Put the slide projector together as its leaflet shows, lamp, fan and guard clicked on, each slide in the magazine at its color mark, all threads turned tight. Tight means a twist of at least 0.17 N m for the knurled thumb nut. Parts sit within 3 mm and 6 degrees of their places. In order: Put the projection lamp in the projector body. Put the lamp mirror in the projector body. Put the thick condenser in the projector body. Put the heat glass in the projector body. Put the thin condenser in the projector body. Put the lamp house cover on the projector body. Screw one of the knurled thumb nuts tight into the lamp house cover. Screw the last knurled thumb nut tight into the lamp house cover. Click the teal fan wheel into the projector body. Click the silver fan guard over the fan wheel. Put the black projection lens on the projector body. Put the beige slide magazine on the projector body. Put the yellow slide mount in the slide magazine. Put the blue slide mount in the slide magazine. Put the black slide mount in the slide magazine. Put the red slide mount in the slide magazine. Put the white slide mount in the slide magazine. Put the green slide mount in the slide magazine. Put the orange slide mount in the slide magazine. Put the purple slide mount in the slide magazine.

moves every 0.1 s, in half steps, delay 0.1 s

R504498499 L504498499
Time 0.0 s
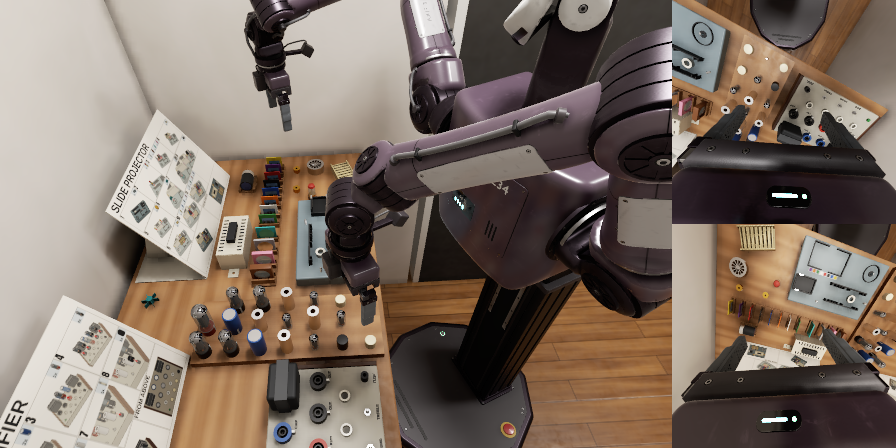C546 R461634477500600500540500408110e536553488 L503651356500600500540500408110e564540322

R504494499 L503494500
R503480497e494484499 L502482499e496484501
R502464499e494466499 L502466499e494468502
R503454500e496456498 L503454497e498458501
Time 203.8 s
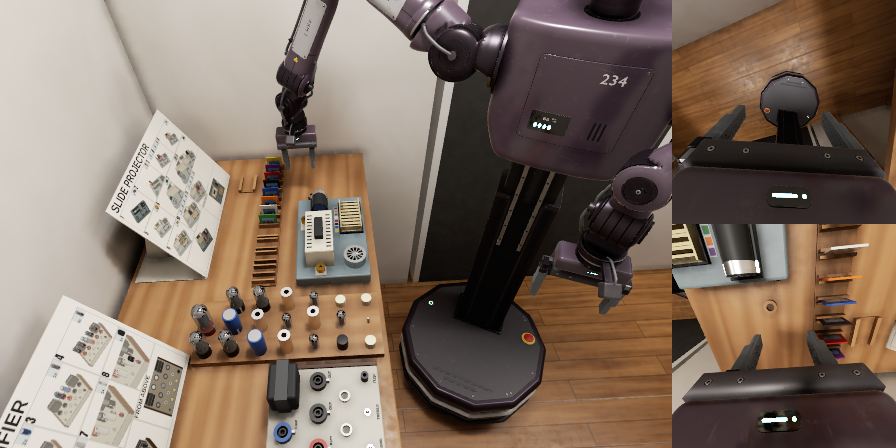C546 R461688501501600500400501495064e501553487 L605666361500600500407500537110e642532347

R432502578
R434504577
R440518572
R448528563
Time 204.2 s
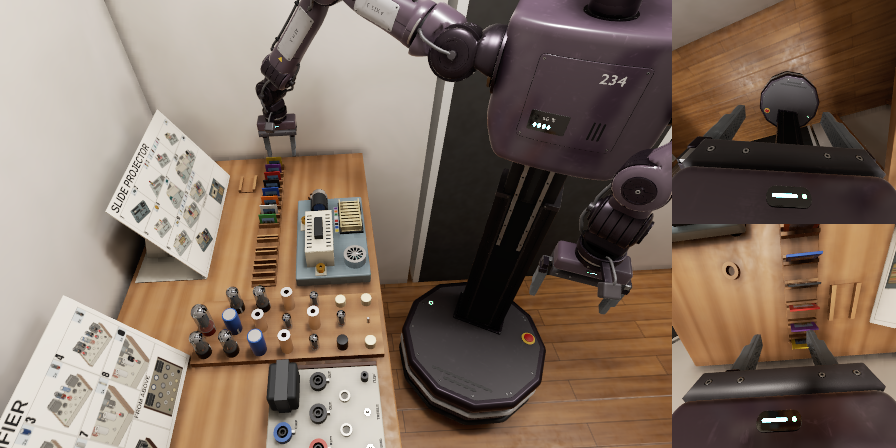C546 R448689516500600500400500496064e496565487 L605666361500600500407500537110e642532347

R467532539
R485528517
R498514504
R503502500
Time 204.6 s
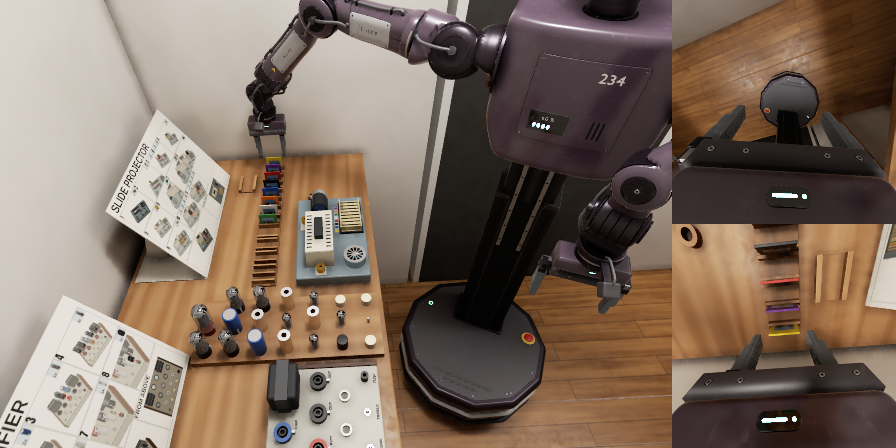C546 R441696523500600500400500496064e494576487 L605666361500600500407500537110e642532347

hold
hold
R504508502
R504516502
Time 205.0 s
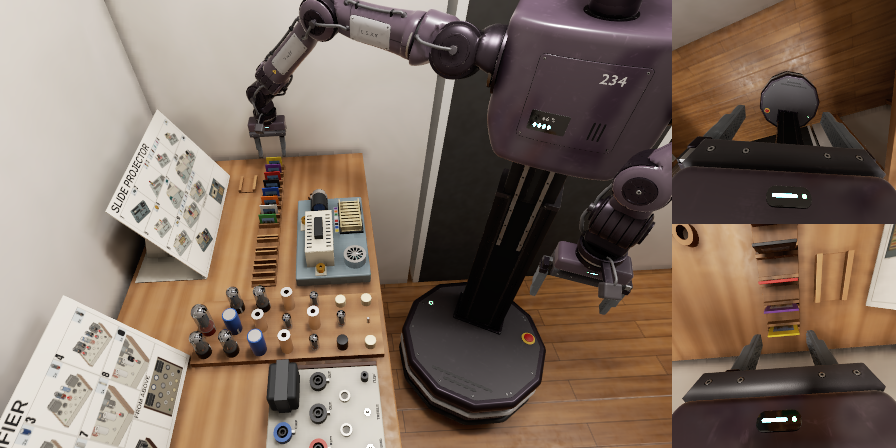C546 R441696523500600500400500496064e494577487 L605666361500600500407500536110e642532347

R503524500500500500500
R501526502
R503522500
R504516499
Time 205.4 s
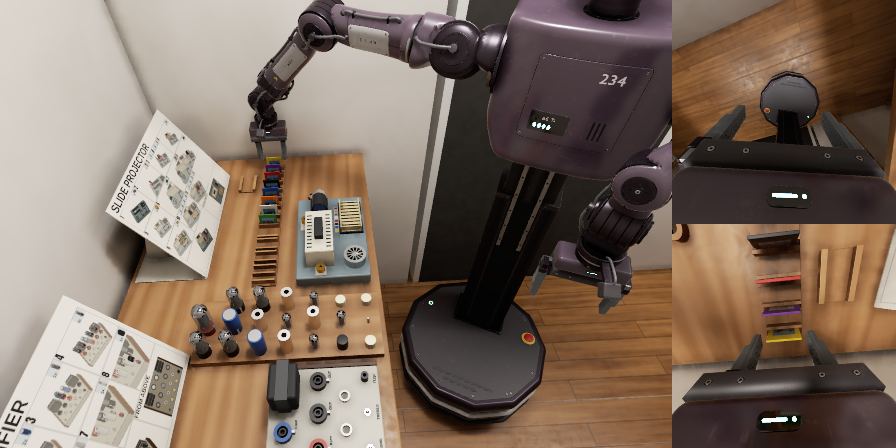C546 R441703523500600500400500496064e492584485 L605666361500600500407500537110e642532347

R504508499
hold
hold
R504496499500500500474
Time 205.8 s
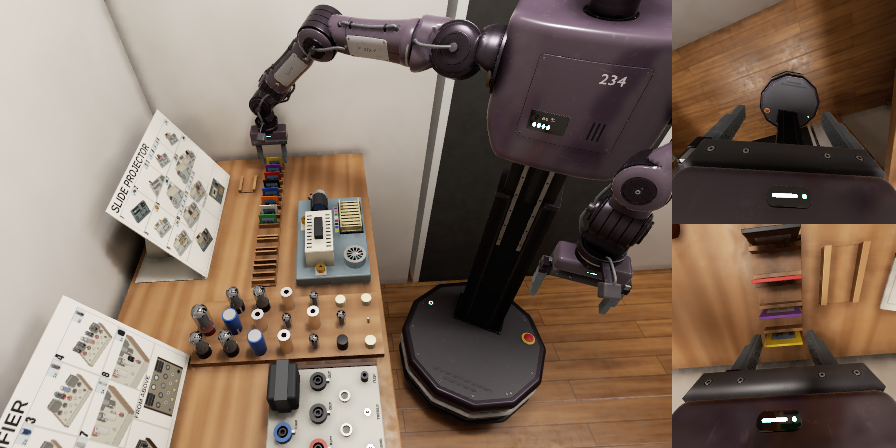C546 R441704523500600500400500496064e492586484 L605666361500600500407500537110e642532347

hold
hold
hold
hold
hold
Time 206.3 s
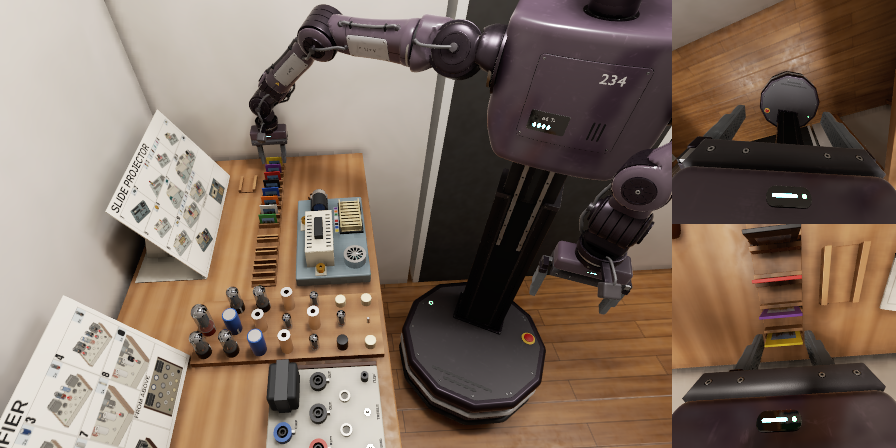C546 R441704523500600500400500496049e492586484 L605666361500600500407500537110e642532347

hold
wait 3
R505496496
hold
hold
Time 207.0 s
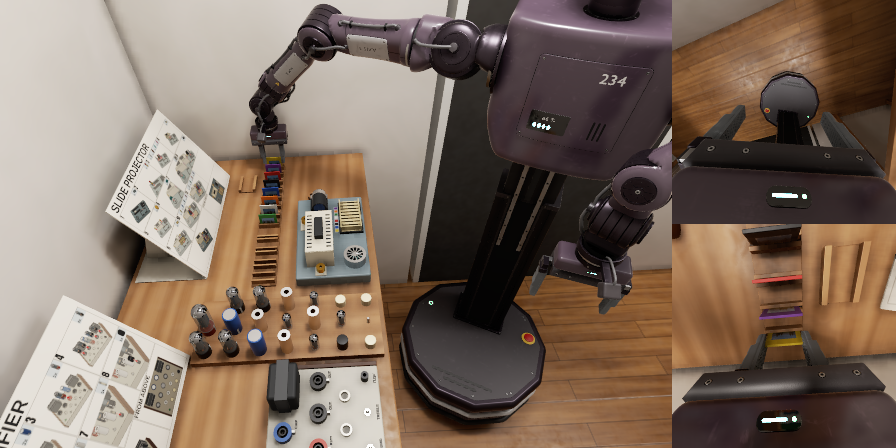C546 R441704523500600500400500496049e492585484 L605666361500600500407500537110e642532347

hold
R503482500
R504466499
R507446497
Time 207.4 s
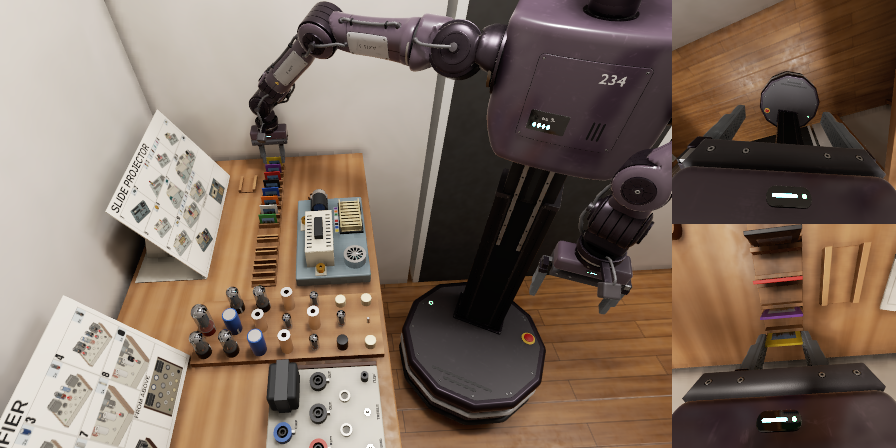C546 R441701523500600500400500496049e493581486 L605666361501600500407500537110e642532347

R514434489
R530436468
R547450441
R556466426
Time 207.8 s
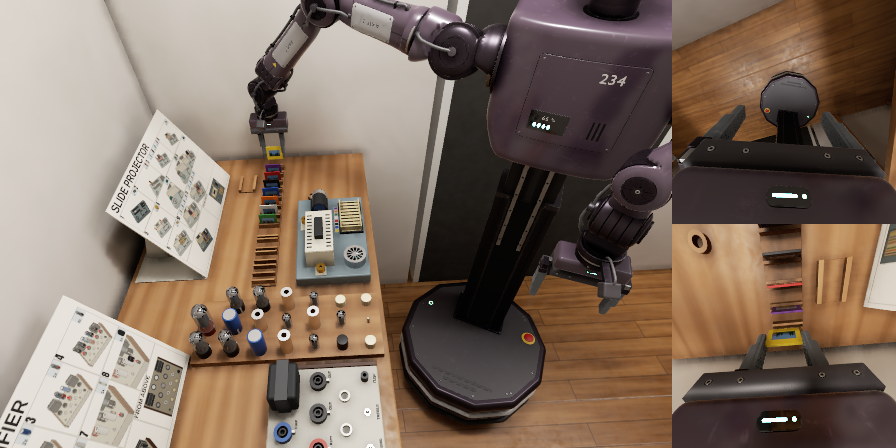C546 R446689518499600500400499496049e497562487 L605666361501600500407500537110e642532347

R561478423
R565484422
R565484422
R565484422
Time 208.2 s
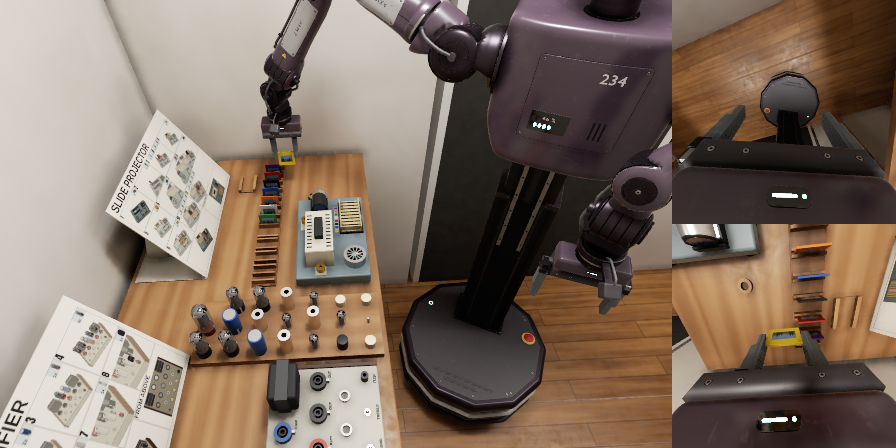C546 R459684500500600500400500496049e502549485 L605666361501600500407500536110e642532347

R565484422
R565484422
R564486423
R564486423499498498500
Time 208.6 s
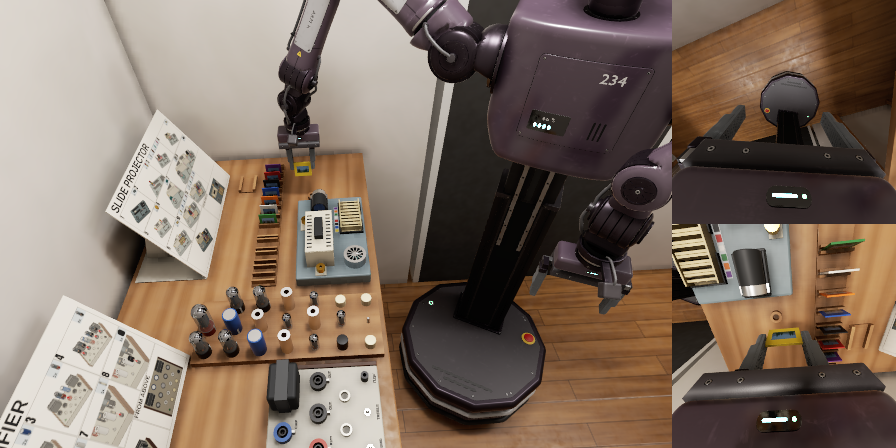C546 R475681480500600500400500496049e506541483 L605666361501600500407500537110e642532347

R565484422
R565484422e515490509
R564484423e511498514
R564486423e502502506
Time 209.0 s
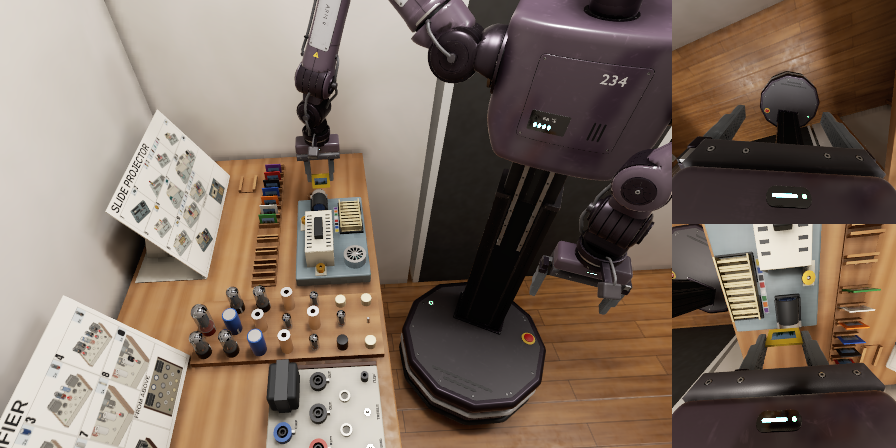C546 R488677463500600500400500495049e510538484 L605666361500600500407500537110e642532347

R564488423e492510499
R562498424
R556512432
R539536456
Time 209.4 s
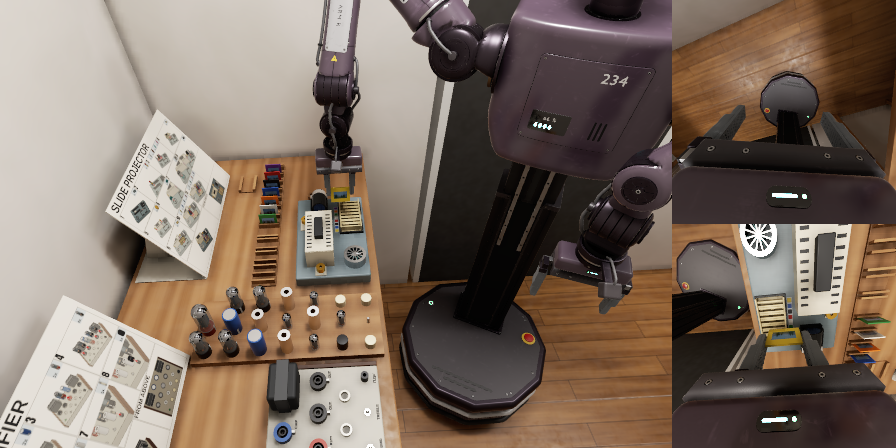C546 R500677448500600500400500495049e505543484 L605666361500600500407500537110e642532347

R519552479
R508548494
R504532499
R503516500
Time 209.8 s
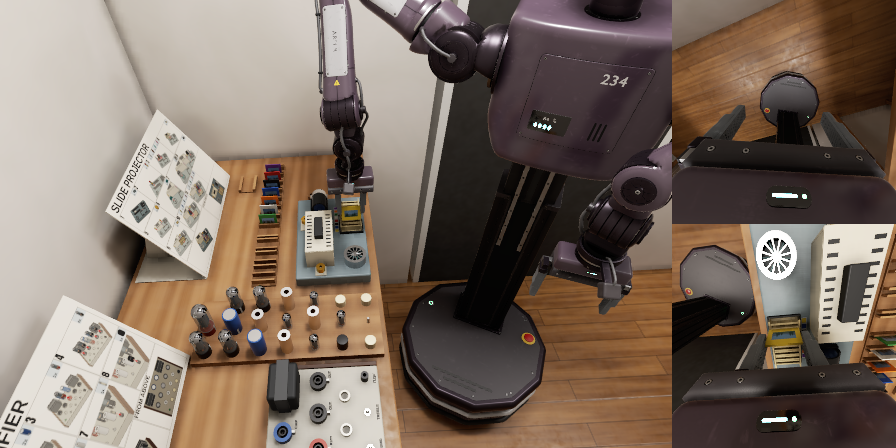C546 R504688443501600500400500495049e498553482 L605666361501600500407500537110e642532347

hold
hold
hold
hold
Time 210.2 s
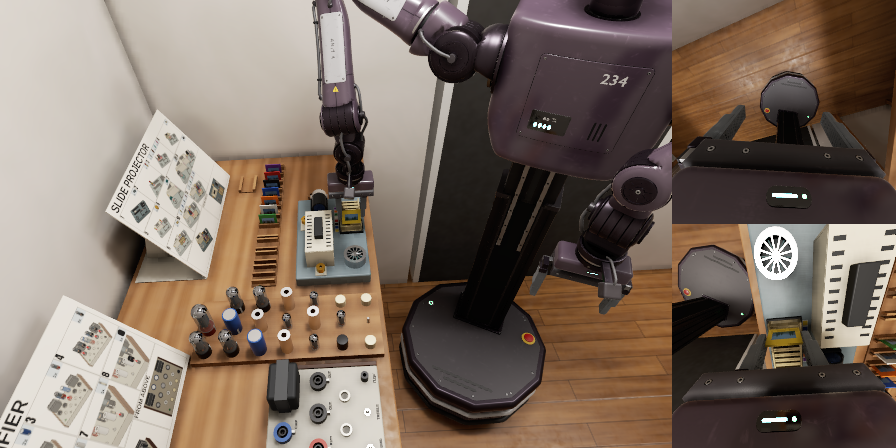C546 R504688443500600500400500495049e497554482 L605666361500600500407500536110e642532347

hold
R501498504
R501500504
R501500502
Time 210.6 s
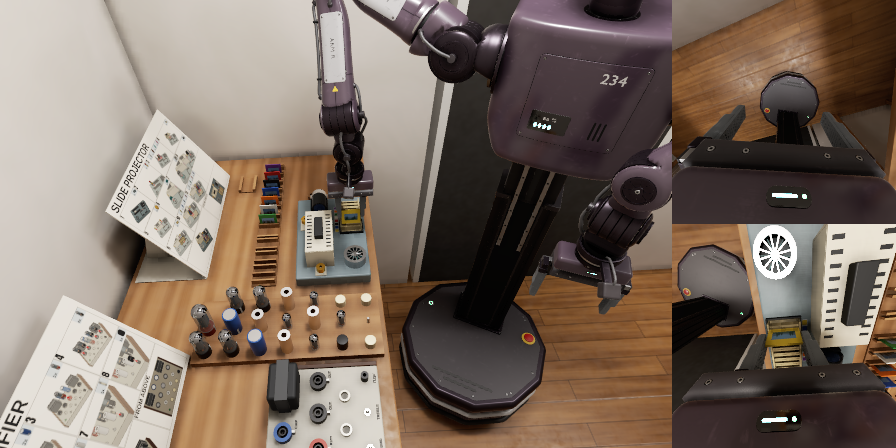C546 R503688444500600500400500495049e497554482 L605666361500600500407500537110e642532347

hold
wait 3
R504500505
R504502505
R503506503
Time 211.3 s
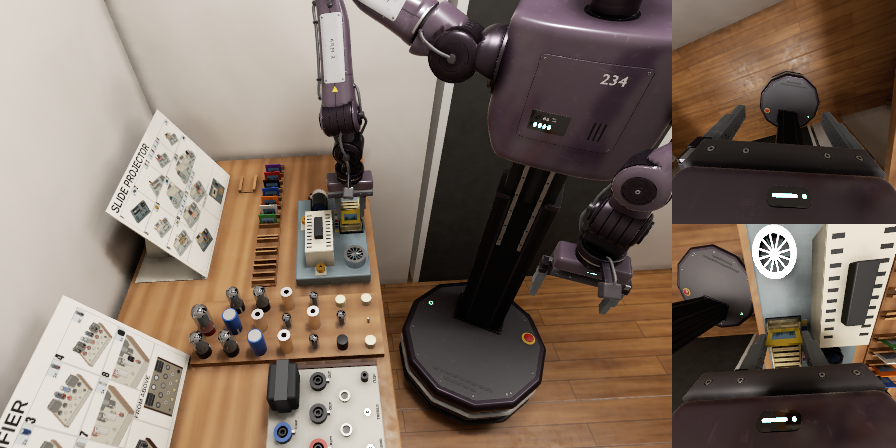C546 R504689444500600500400500495049e497554482 L605666361500600500407500537110e642532347

R503508500
R503510500
R503510500
R503508500
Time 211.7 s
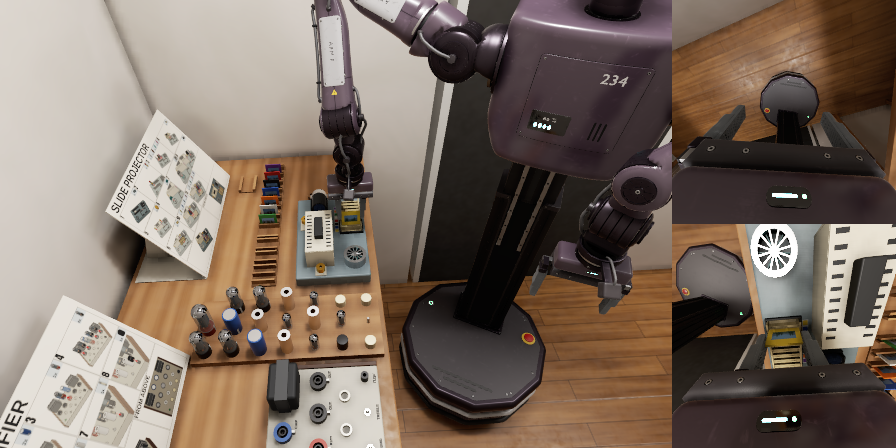C546 R503691444500600500400500495049e496557482 L605666361500600500407500537110e642532347

R501508502
R501510502
R504510502
R504508502
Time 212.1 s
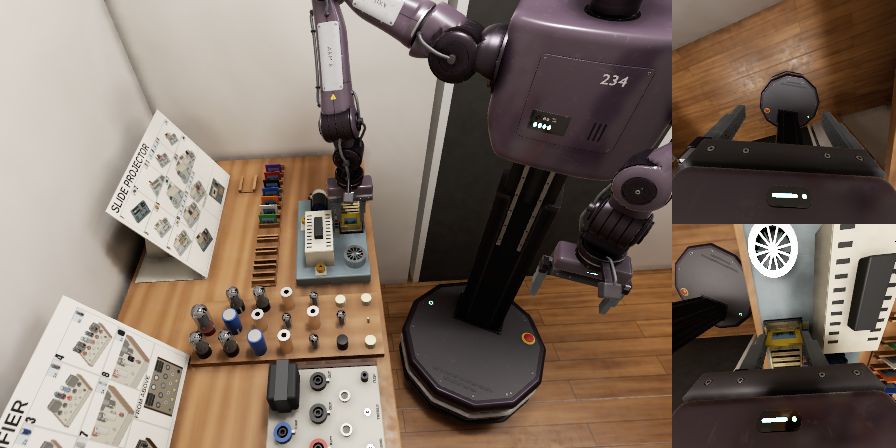C546 R503694444500600500400500495049e495559482 L605666361500600500407500537110e642532347

R501506502
hold
hold
hold
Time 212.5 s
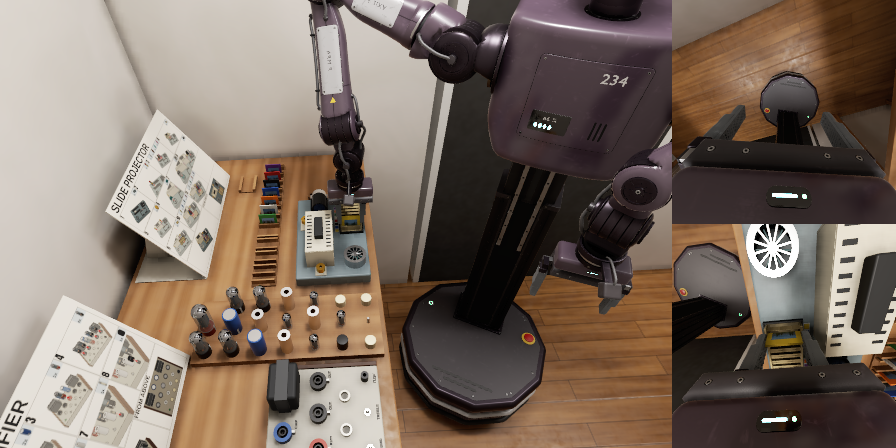C546 R503694444500600500400500495049e495560482 L605666361500600500407500537110e642532347

hold
R503500500500500500510
hold
hold
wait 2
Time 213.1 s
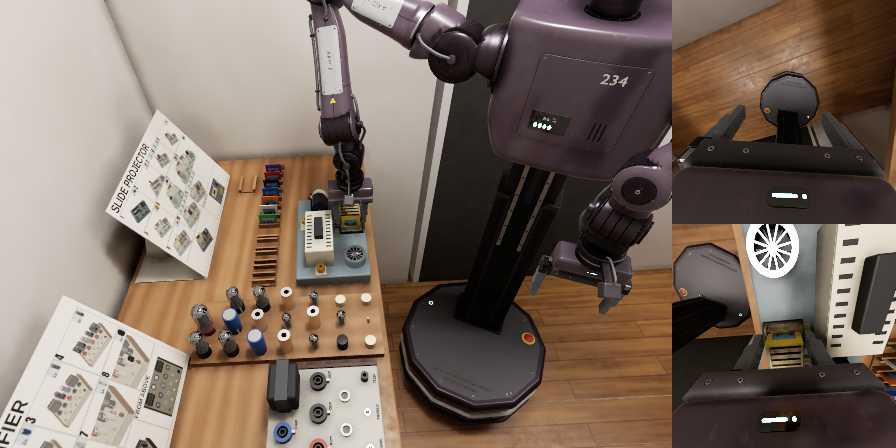C546 R503695444500600500400500495059e495560482 L605666361500600500407500537110e642532347

hold
hold
hold
hold
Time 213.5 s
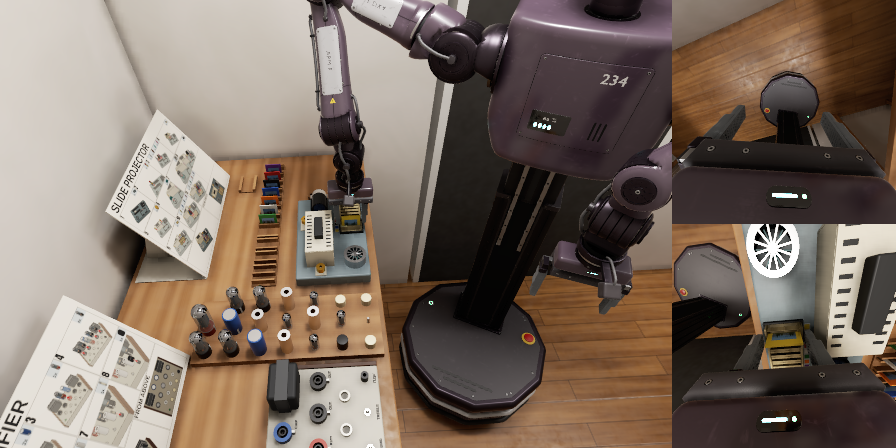C546 R503695444500600500400500495059e495560482 L605666361500600500407500537110e642532347

R503484503
R503468503
R501454502501502502500
R497450505500510500500
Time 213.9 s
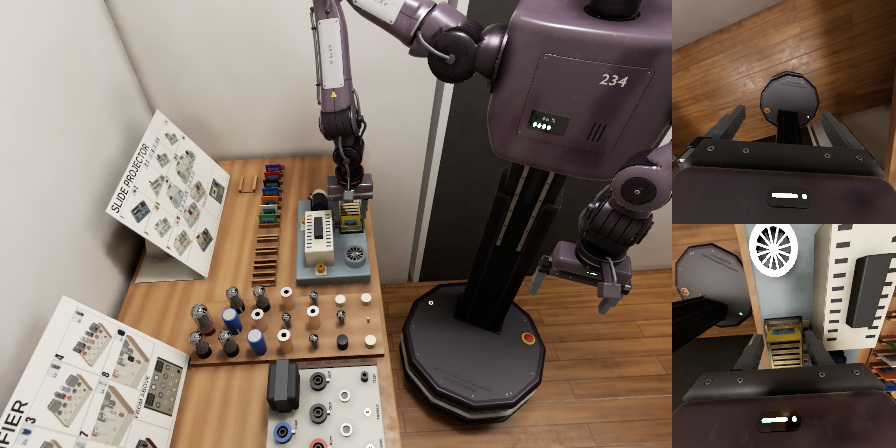C546 R503689444500600500400500496059e497554482 L605666361500600500407500537110e642532347

R484458513498528501500
R472470523500546500500
R461482529500560500500
R457494532500566500505
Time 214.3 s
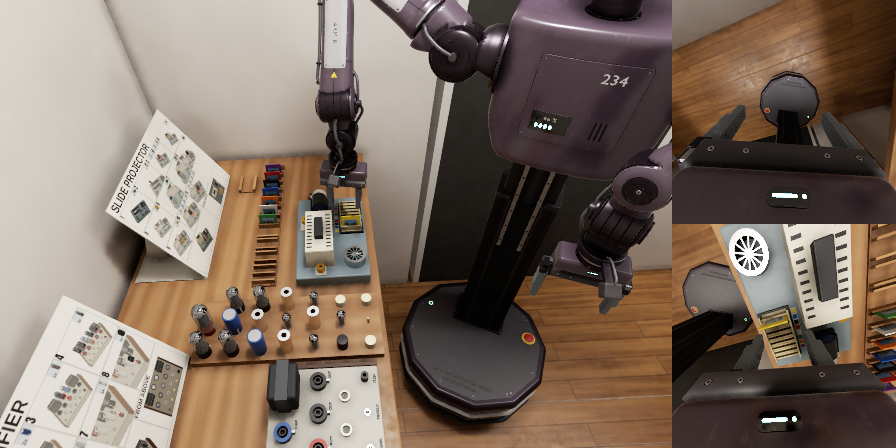C546 R496682449500600500406500534059e503546484 L605666361500600500407500537110e642532347

R455500534500568500500
R455502534500570500500e505508516
R457502532500568500500
R458504534501568502500
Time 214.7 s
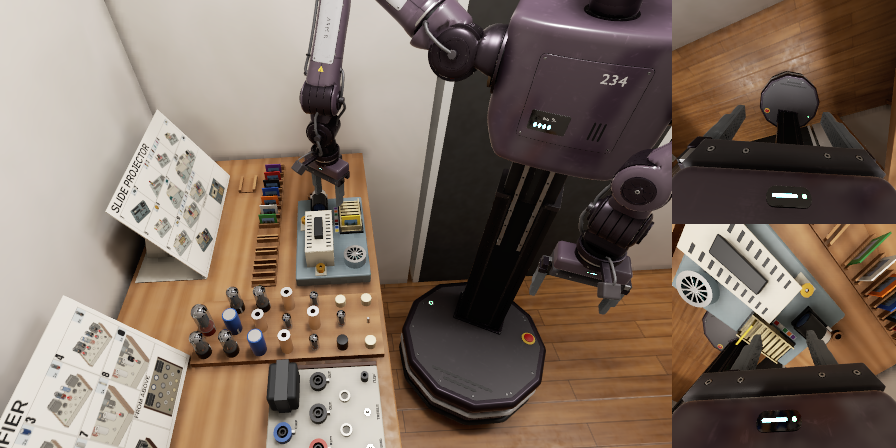C546 R487682455501600500431500573064e505546487 L605666361500600500407500537110e642532347

R458506534501568502500
R457504532500568500500
R457504532500568500500
R455504534501570502500
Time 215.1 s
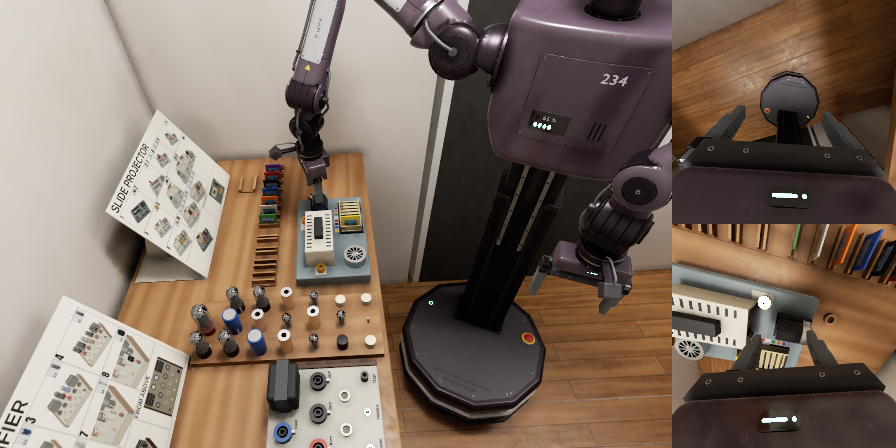C546 R477684463501600500478500598064e505549489 L605666361500600500407500537110e642532347

R457504532501570502500
R458504534500568500500
R457504532500568500500
R457504532501568502500
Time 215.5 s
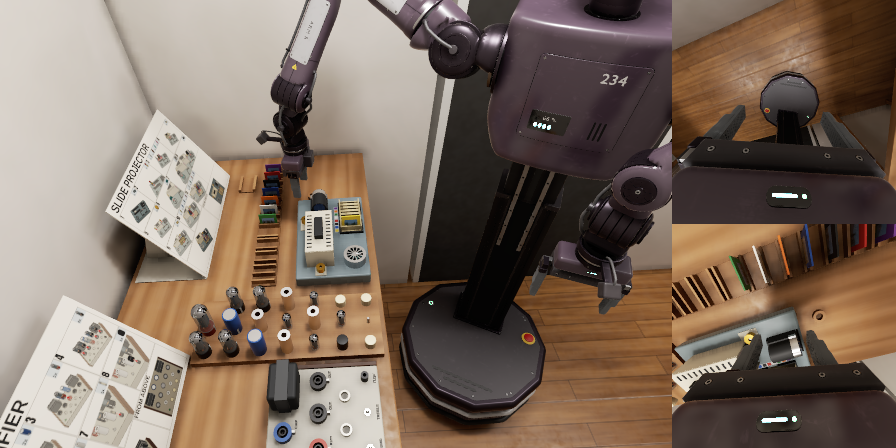C546 R466685470501600500531500595064e504553491 L605666361500600500407500537110e642532347

R458506534501568502500e494528512
R455504534501568502500
R457504532500568500500
R458506534500570500500
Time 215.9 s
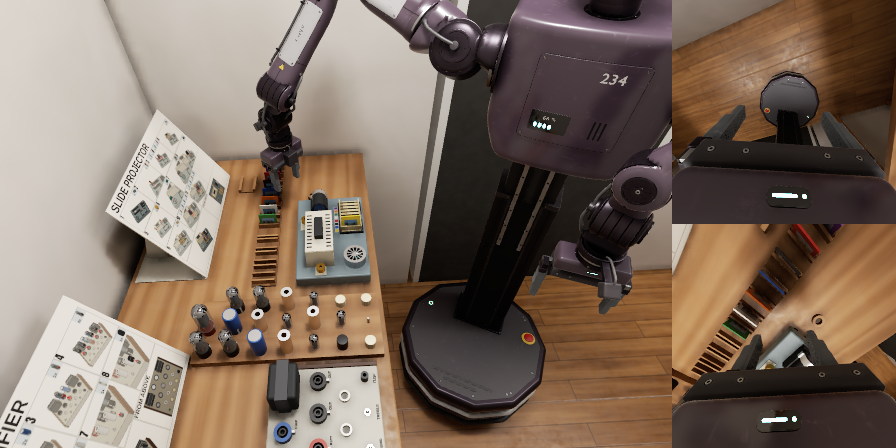C546 R455687478501600500579499561064e502558493 L605666361500600500407500537110e642532347

R457510532500568503500
R457514532501568502500
R461520529500562500500
R466528525500552500500
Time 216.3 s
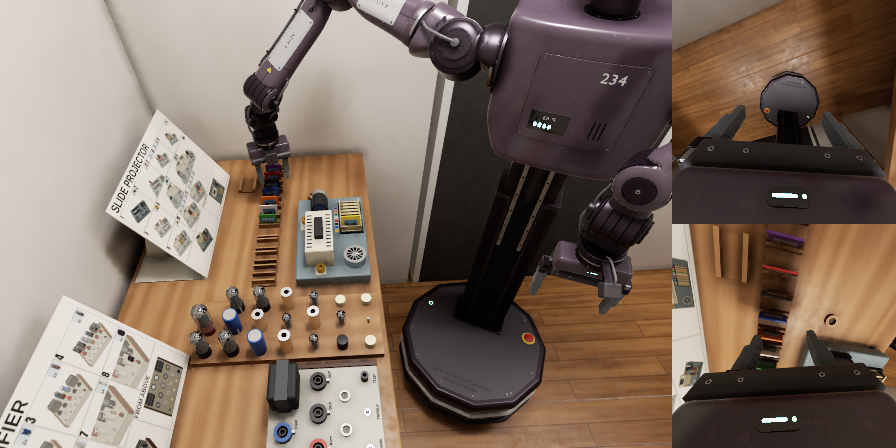C546 R445691485501600500599499516064e499566492 L605666361500600500407500537110e642532347

R480528516501534502500
R493524508501516502500
R501514504
hold
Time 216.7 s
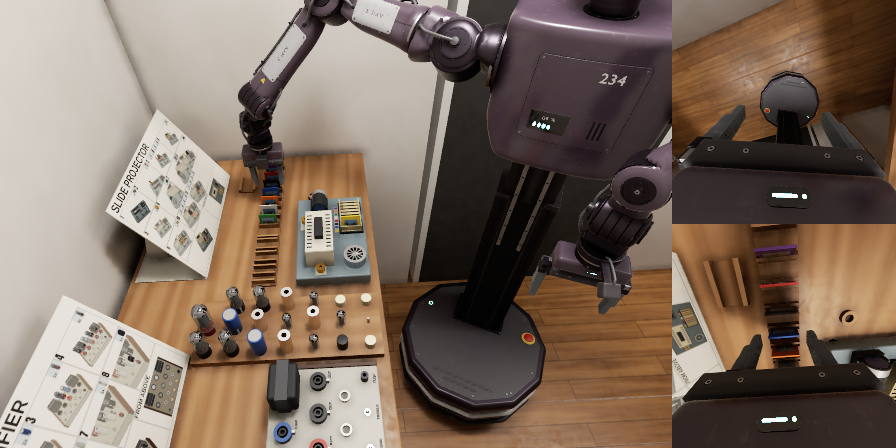C546 R443696486501600500600499504064e497571490 L605666361500600500407500537110e642532347

hold
R503496500498500501500
hold
hold
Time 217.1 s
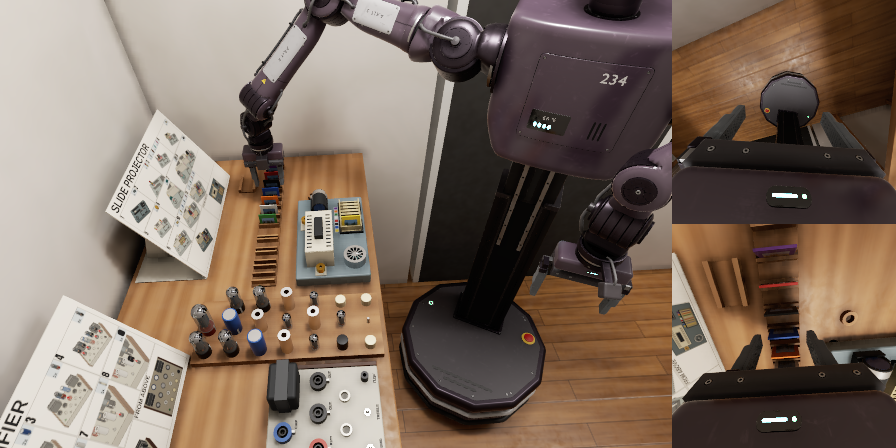C546 R443696486500600500600500504064e497571490 L605666361500600500407500537110e642532347

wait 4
R503498500
hold
hold
R503508500
R503516500
R501524502
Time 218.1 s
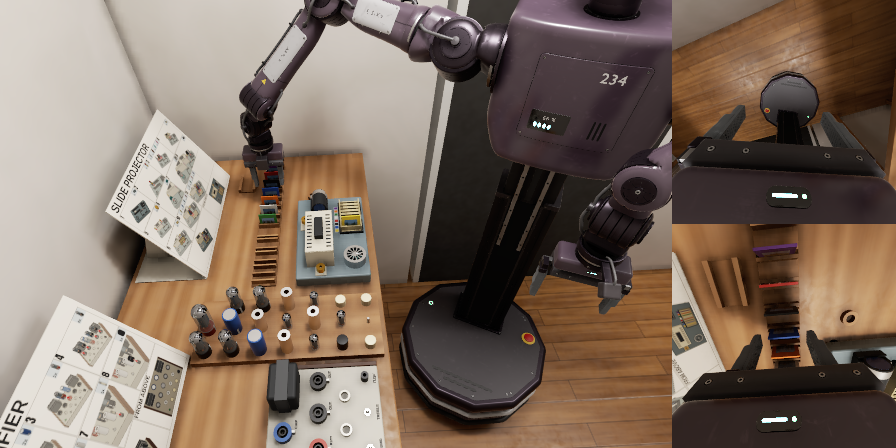C546 R443697486500600500600500505064e496572490 L605666361500600500407500537110e642532347

R501528502
R503524500
R501516502
R503508500
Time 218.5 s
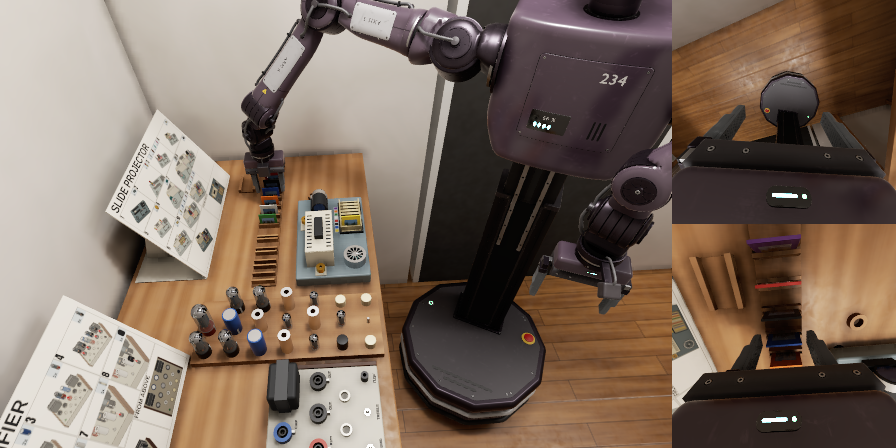C546 R443703486500600500600500505064e494576488 L605666361500600500407500537110e642532347

hold
hold
R504498502500500500474
hold
hold
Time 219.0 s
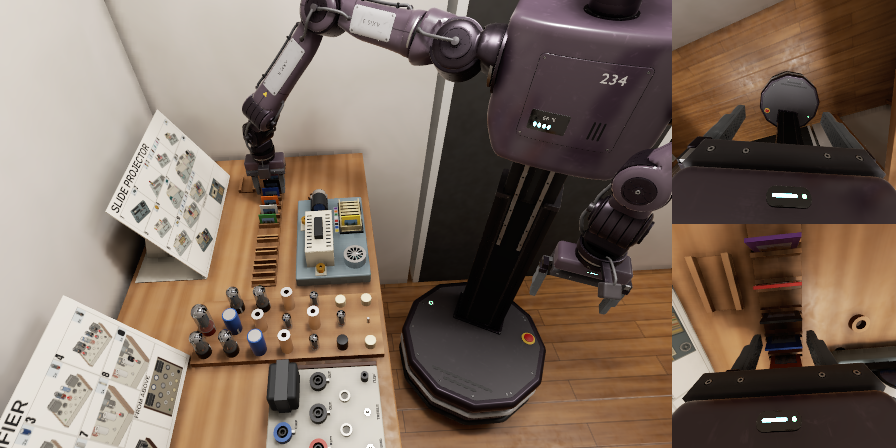C546 R443704486500600500600500505064e494576488 L605666361500600500407500537110e642532347

hold
hold
hold
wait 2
R501484502
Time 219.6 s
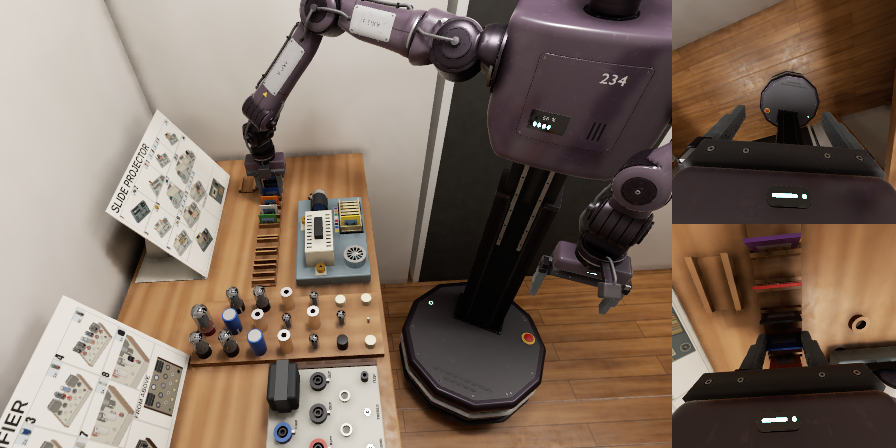C546 R443704486500600500600500505049e494576487 L605666361500600500407500537110e642532347

R501468502
R503444500
R509426498
R521424491
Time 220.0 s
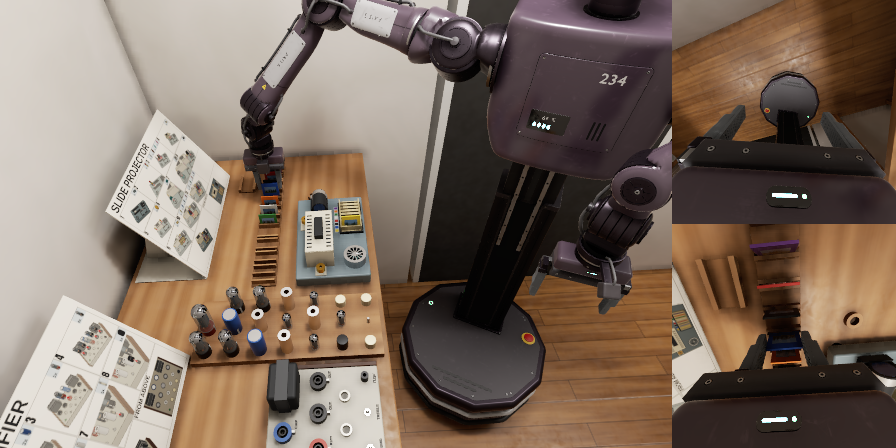C546 R443693486500600500600500504049e498568491 L605666361501600500407500537110e642532347

R538436477e533462528
R559454462
R578470453
R585478449
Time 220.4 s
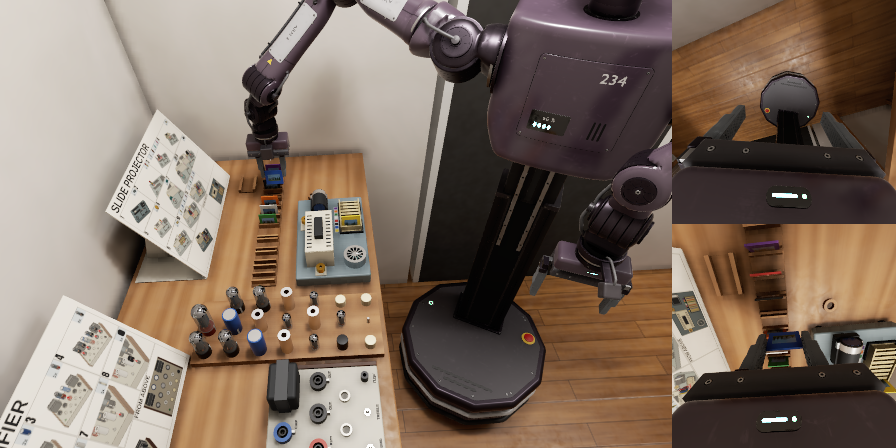C546 R455682478500600500600500505049e506559497 L605666361501600500407500537110e642532347

R587482448
R587486448
R587486448
R587486448
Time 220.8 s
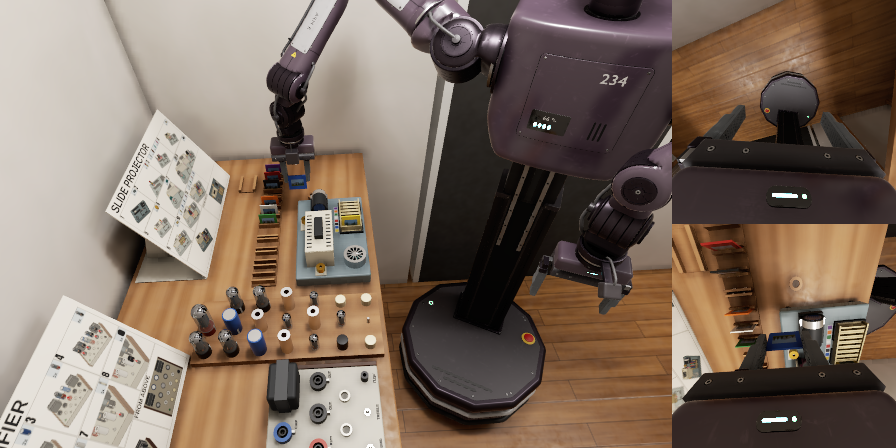C546 R471679468500600500600500505049e512554501 L605666361500600500407500537110e642532347

R587486448
R587486448
R587488448e501506504
R582500449e487518497
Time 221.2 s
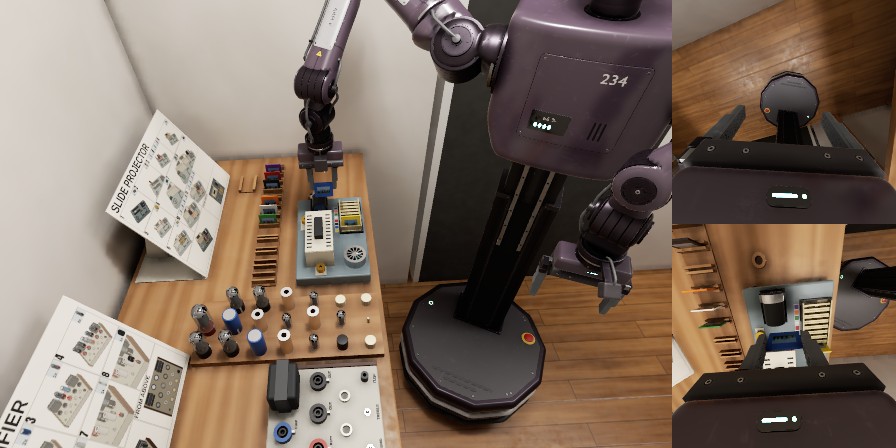C546 R490676456500600500600500504049e515552502 L605666361501600500407500537110e642532347

R573514457e473524489
R549536471e462532482
R523552487e457538476
R509548498e466532481
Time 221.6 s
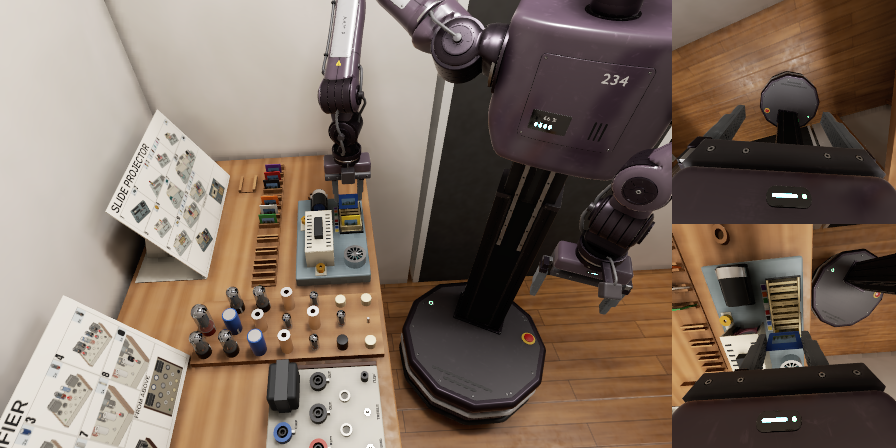C546 R503684448501600500600499504049e507559498 L605666361500600500407500537110e642532347

R504532502
R504516502
hold
hold
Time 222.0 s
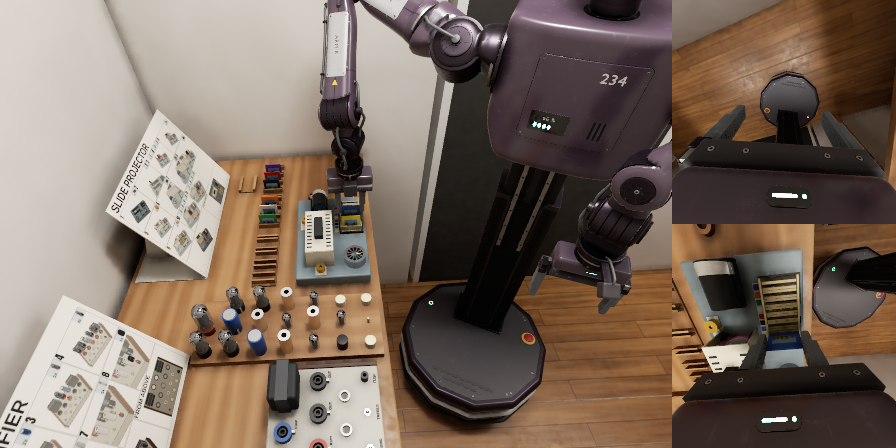C546 R504688448501600500600499504049e504562497 L605666361500600500407500537110e642532347

hold
hold
R500500500500498500500
R500500500
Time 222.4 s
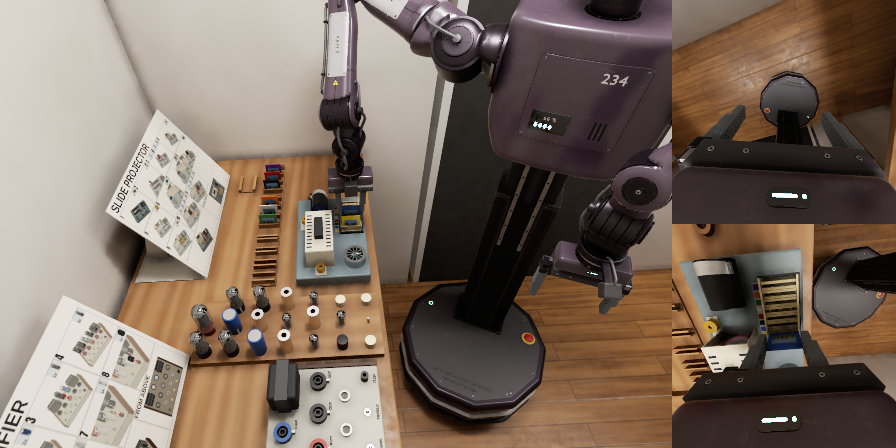C546 R503688448500600500600500505049e504562497 L605666361500600500407500537110e642532347

R500504500
R503508500
R504508502
R501508502
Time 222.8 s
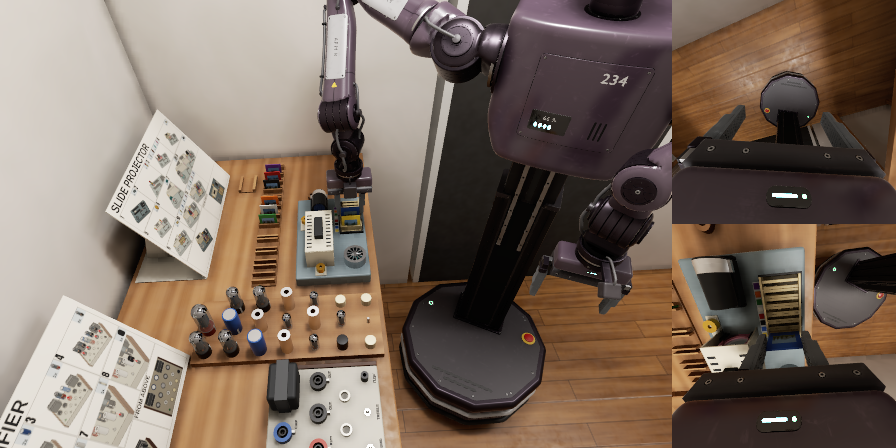C546 R503690448501600500600499505049e503563496 L605666361500600500407500537110e642532347

R501510502
R503510500
R503508500
R504508502
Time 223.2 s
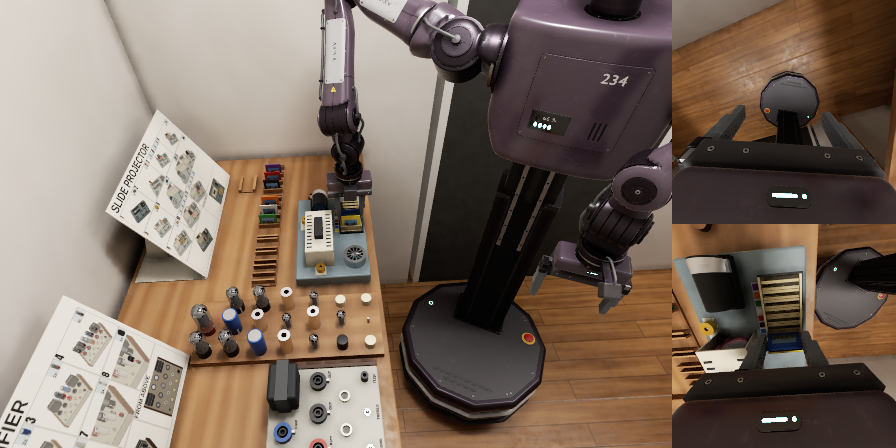C546 R503693448501600500600499505049e502564495 L605666361500600500407500537110e642532347

R504510502
R503508500
R500504500
hold
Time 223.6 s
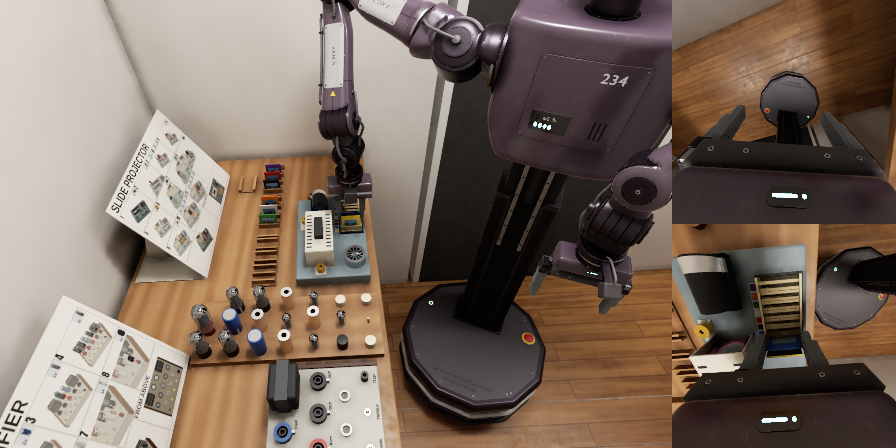C546 R503694448501600500600499505049e501565494 L605666361500600500407500537110e642532347

hold
R501500502500498500510
hold
hold
hold
